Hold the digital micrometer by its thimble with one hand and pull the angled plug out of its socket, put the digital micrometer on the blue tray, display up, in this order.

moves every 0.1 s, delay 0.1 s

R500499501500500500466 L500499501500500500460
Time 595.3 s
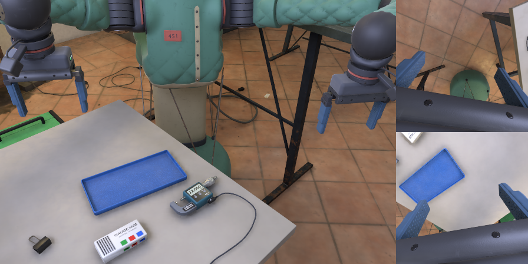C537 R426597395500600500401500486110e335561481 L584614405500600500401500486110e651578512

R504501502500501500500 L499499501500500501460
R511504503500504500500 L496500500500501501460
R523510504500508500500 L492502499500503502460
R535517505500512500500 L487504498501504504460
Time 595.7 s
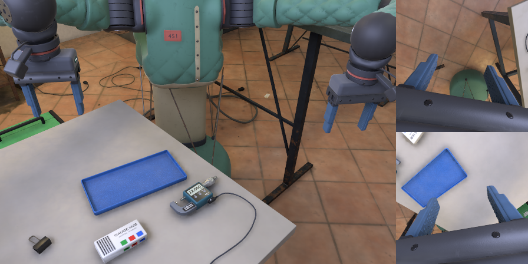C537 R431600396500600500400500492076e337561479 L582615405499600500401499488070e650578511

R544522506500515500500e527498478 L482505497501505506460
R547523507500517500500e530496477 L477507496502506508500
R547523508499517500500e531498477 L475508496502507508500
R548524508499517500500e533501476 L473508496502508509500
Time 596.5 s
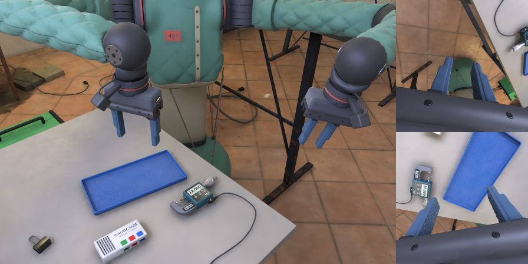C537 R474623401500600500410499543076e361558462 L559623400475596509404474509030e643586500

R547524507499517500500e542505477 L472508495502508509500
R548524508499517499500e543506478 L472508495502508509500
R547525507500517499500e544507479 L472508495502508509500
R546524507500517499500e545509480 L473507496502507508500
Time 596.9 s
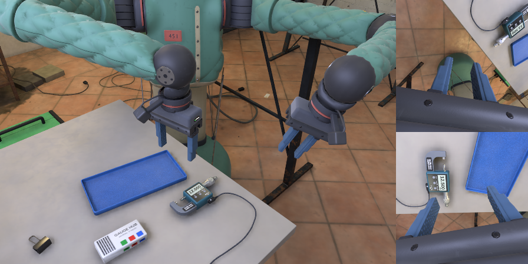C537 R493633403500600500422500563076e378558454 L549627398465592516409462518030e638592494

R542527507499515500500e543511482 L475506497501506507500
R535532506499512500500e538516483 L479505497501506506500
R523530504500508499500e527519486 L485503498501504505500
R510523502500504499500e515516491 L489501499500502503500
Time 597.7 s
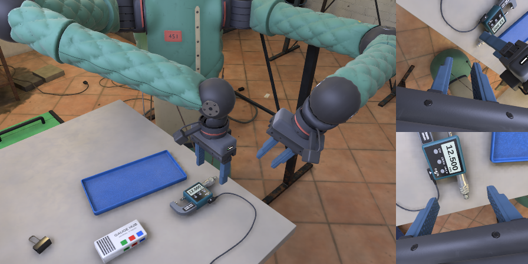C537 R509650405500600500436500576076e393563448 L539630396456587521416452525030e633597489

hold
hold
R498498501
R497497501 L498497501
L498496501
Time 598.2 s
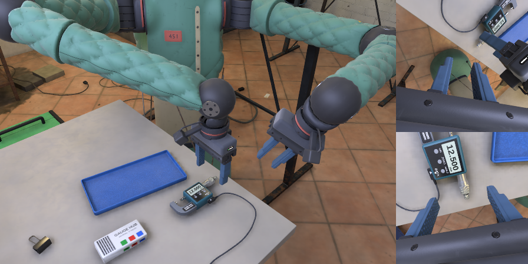C537 R509650405500600500436500576076e393563448 L539630396457587521416452525030e633597489

L498497501
R499498501
hold
R499499501500500500462
R498503502
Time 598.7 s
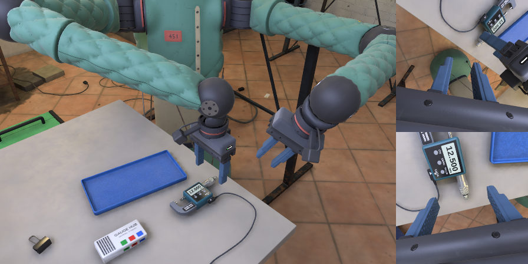C537 R508649405500600500435500576076e393563448 L539630396457588521416452525030e633597489

R497508502500499500500
R497514501
R498519501
R498517502
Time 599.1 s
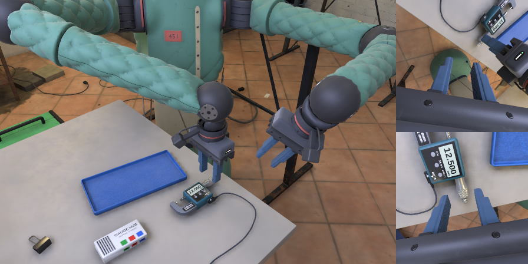C537 R508656405500600500435500576038e392566447 L539630396457588521416452525030e633597489

R499513501
R499506501
R499504501
hold
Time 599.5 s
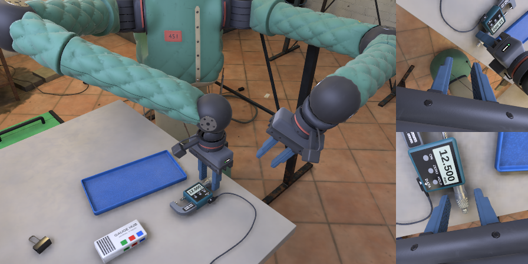C537 R508660406500600500435500576038e393569446 L539630396457588521416452525030e633597489

hold
R499498501500499499462
hold
R499499501500500500500
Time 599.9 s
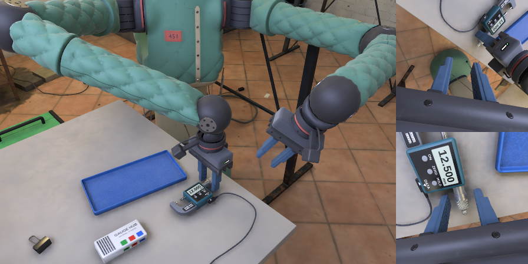C537 R507660406500600500434500575035e392569446 L539630396457588521416452525030e633597489

hold
hold
hold
R500499501498500498500 L497499501500501500490
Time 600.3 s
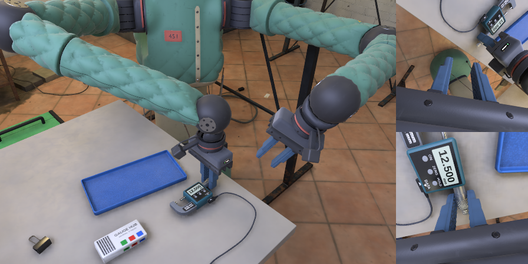C537 R507660406500600500434500575018e392569446 L539630396457588521416452525030e633597489

R500498501495500496500 L494500500500502501500
R499498500491500493500e489502502 L489501499501503503500
R499497500488500490500 L485502498501504504500
R499497500487500488500 L481503498501504505500
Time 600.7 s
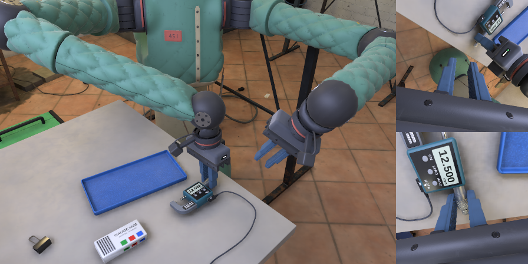C537 R508660405510599488435515574018e386568448 L535631395454586524419449529020e631599486

R500496500486500487500 L479504498501505506500
R500496499485501487500 L480505497501506506500
R500495499485501487500 L479504497502506506500
R500491501485499487500e479508506 L479504498502505506500e480512485
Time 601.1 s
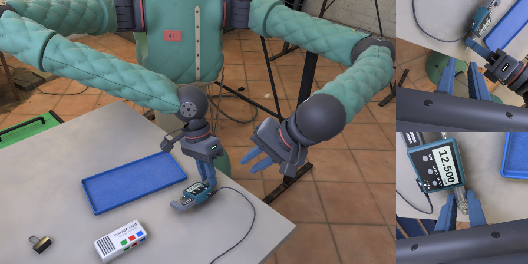C537 R508659405528590468441543569018e376570451 L527633394449581530427441533020e625604482

R500487501486498487500e490505504 L479504498501505506500e480512486
R500481501487495488500e478514506 L480503498501505507500e480514485
R500479501488491489500e475519507 L481504497501505506500
R499484501491487491500e478516507 L482506498501505506500
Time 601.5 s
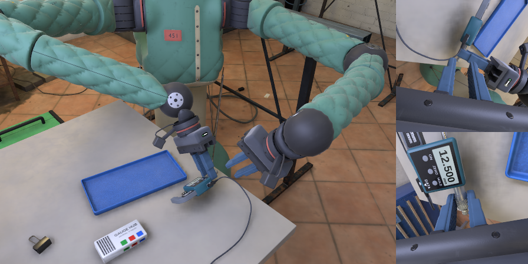C537 R508653405546576455446565554018e365573455 L518636392444575536435434538020e619608477

R500489500494486494500e485508505 L485502498501504505500
R500494501497488496500e492505503 L490501499501503503500
R500497501499492498500e499502500 L494500500500502502500e487513491
hold
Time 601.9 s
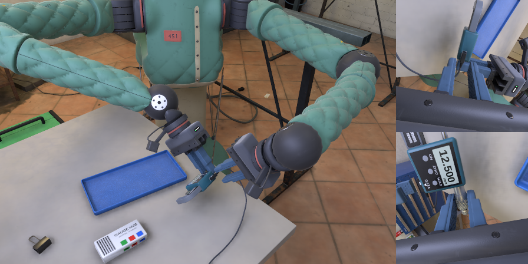C537 R508650405559571461442571540018e359574458 L513637391442571540441430540020e614611475

hold
hold
hold
R500498501498500500500
L500499501
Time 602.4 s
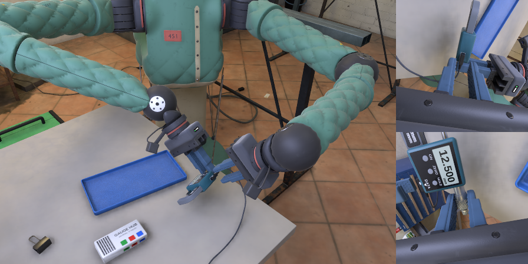C537 R508650405559570460442571540018e359574458 L513637391442571540441430540020e614612475

L501499501
hold
hold
hold
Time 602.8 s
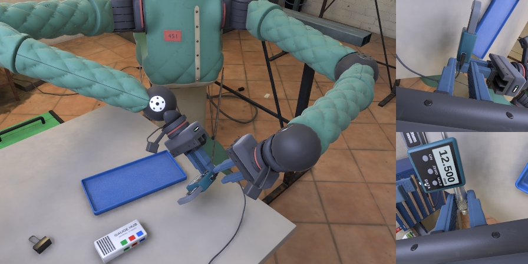C537 R508650405559570460442571540018e359574458 L513637391442571539441430540020e614612475

L498501503
L496504505501500500500
L493506506
L492507506
L494506505
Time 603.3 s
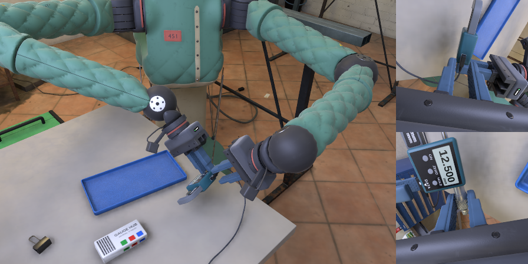C537 R508650405559570460442571540018e359574458 L510640393442571540441430539020e614614475

L497503504
hold
L500499501
L500499501500500500480
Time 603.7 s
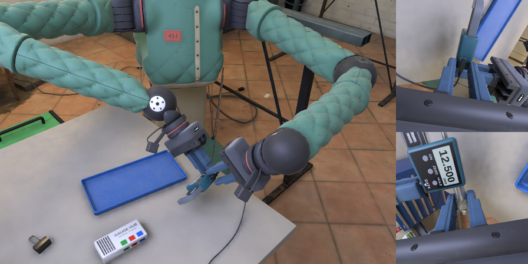C537 R508650405559570460442571540018e359574458 L509641394442571540441429539020e614615475

hold
hold
hold
hold
hold
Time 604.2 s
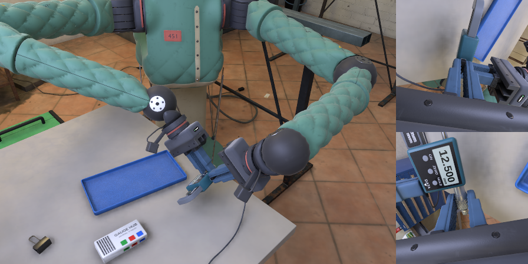C537 R508650405559570460442571540018e359574458 L509641394442571540441429539006e614615475

L501498501
L502496500
L503494499
L506491497
L508489496
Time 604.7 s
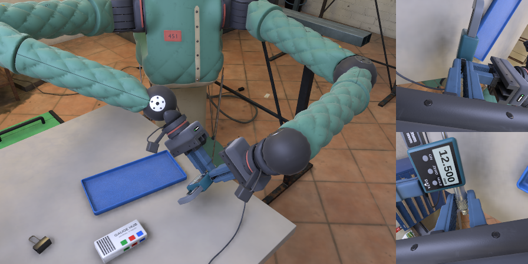C537 R508650405559570460442571539018e359574458 L511640392442571540441429539006e614614475

L508490496
L505493498
hold
hold
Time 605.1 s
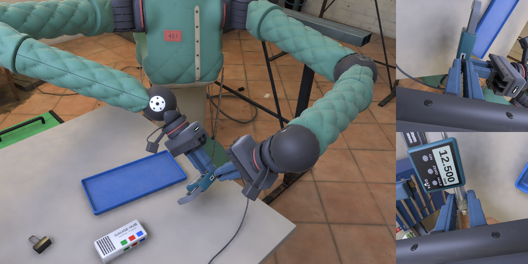C537 R508650405559570460442571540018e359574458 L512638391442571540441429539006e614613475

hold
R494494503500502501500 L500501501499500499500
R485490506500505501500 L499506500497500496500
R470486510499510500500 L497512500494500493500
R457484513499514500500e470502519 L496518499492500490500
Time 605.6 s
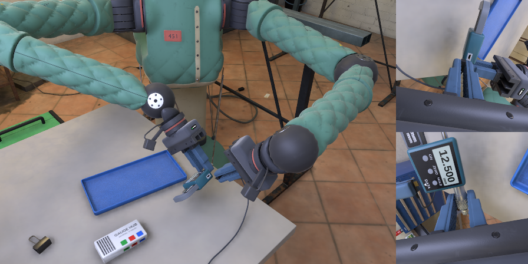C537 R504648406556571457444571543018e353574462 L512640391445574538438433541006e614612474

R450489515500516500500e468503522 L496523499491500488500
R447496516500517501500e467508523 L496526499491500488500
R449506515499517501500e469514521 L498526498493499490500
R454511514499516501500e474516518 L498523498494499492500
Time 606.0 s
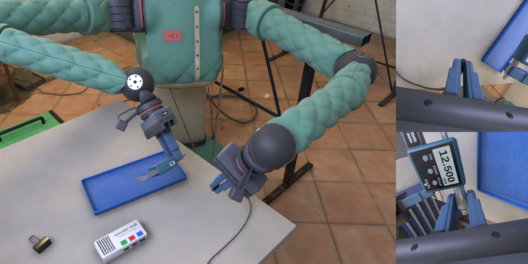C537 R482645412544571444456571555018e337577473 L510651390458587528428450549006e612610473

R467512511500512501500 L500517499496500495500
R480509507500507501500 L500511501498500497500
R491504504 L501507501
L500503501
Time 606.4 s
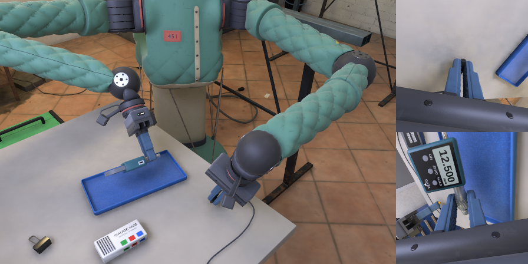C537 R469650416535571438465571562018e330581478 L510658390465591524425457550006e612611473

hold
hold
R500498501
hold
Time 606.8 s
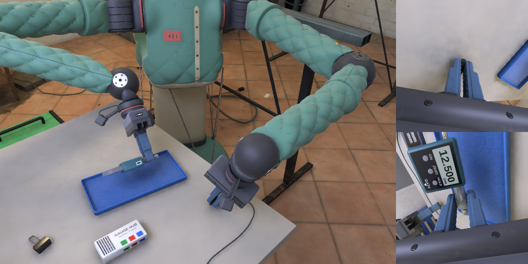C537 R468650416534571439465570562018e330581478 L509659390465591524425457550006e612611473

hold
hold
R502497501
R503497501 L501498502
R503498502
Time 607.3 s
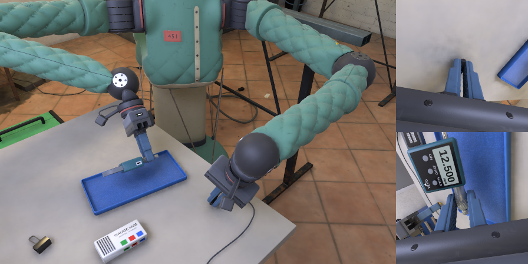C537 R469650416535571439465570562018e331581477 L510659390465591524425457550006e612611473

L501498501
hold
hold
R500500501502501502500 L501498501500501500510
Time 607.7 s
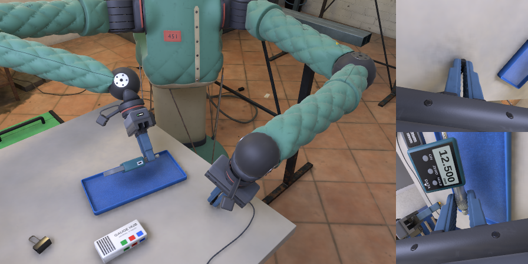C537 R469650416535571439465571562018e331581477 L510659390465590524425457550006e612611473

R501503501505501503500
R501508501509500506500
R500511501512500508500e518487487
R500510502514500509500e520484486 L502494500
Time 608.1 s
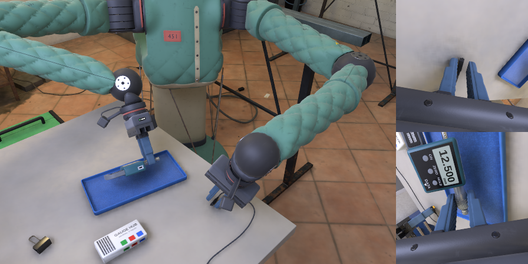C537 R469655416527583451460556572018e335577474 L510659390465590524425457551016e612611473

R500508502515500509500e522487485 L504489499
R500505502515500510500e524488484 L507479497
R500502502516500510500e524490484 L509472496
R500499502516500510500 L508466497
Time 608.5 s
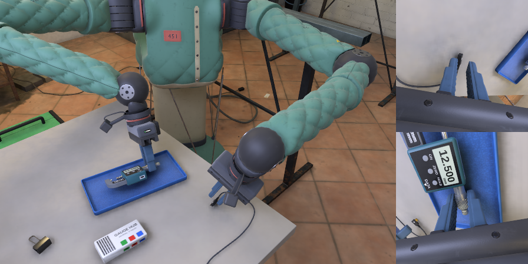C537 R469658417517594470454535582018e343571469 L512651388465590524425457551016e612607473

R500499502515500509500 L505465499
R501499502514500509500 L502465500
R500499502513500508500e526497484 L500468501e492485497
R501499502511500507500 L500475502
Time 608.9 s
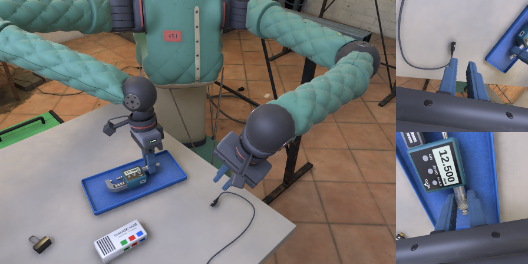C537 R469659417505600492452510587018e352569464 L513637387465590524425457551016e611600473

R500499501507500504514 L501483502
R500499501504500502500 L501492501
R500499501502500502500 L500496501
hold
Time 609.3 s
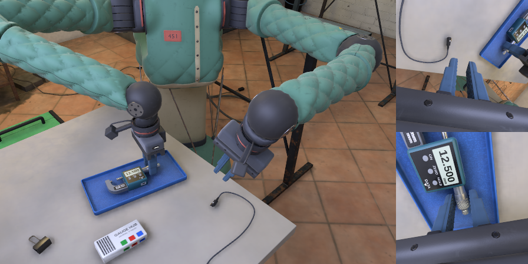C537 R469659417500600500451500587032e355568462 L513633387465591524425457551016e611598473

hold
R500498501500500500500
hold
hold
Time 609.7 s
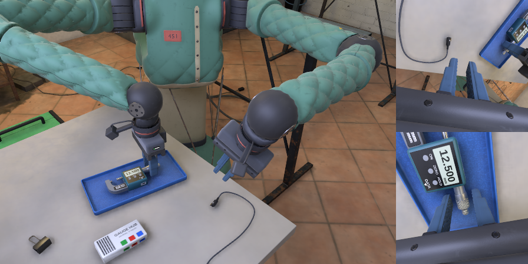C537 R468659417500600500451500587032e355568462 L513633387465591524425457551016e611598473

R501499501
hold
hold
hold
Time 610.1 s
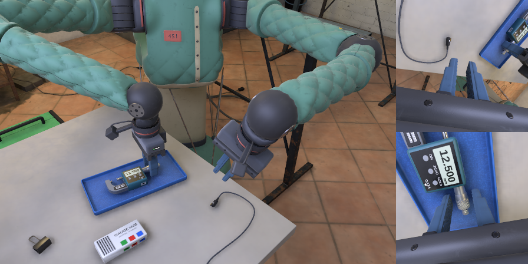C537 R469659417500600500451500587032e355568462 L513633387465590524425457551016e611598473

L501498501
R501497501
R501492501
R501484501
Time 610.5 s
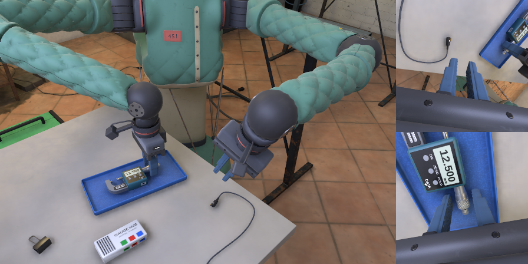C537 R469657417500600500451500587032e355568462 L513633387465590524425457551016e611598473

R500472501
R500461501e504486503
R501457502e504484504
R501457501e504486503
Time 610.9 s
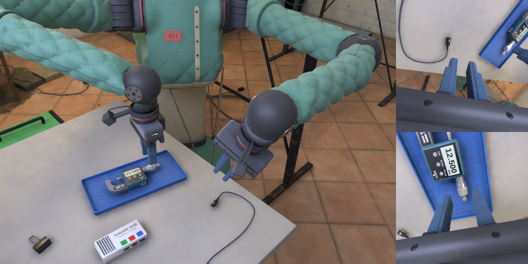C537 R469641417500600500451500587032e354561465 L513633387465590524425457551016e611598473

R501468501e504492501
R501479501
R500490501
hold
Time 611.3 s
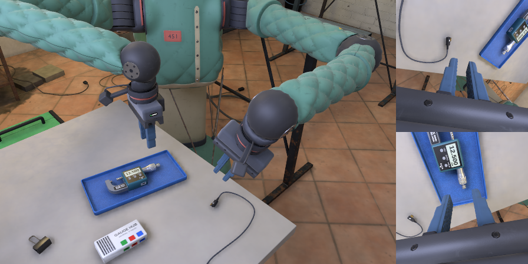C537 R469634417500600500451500587032e354558467 L513633387465590524425457551016e611598473

hold
hold
hold
hold
